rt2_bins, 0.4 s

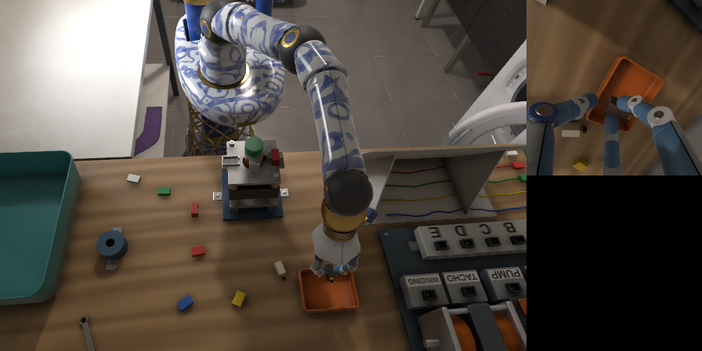R 724 108 74, 19 4 -98, 97 -15 18, 23, tips 0 -31 147, 14 4 149, -13 3 149. Camera 891 -121 789, -50 17 -85, 24 97 6

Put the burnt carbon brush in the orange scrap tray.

0 135 135 106 144 117 93 240 128 128 128 128 128 128 128 128 128
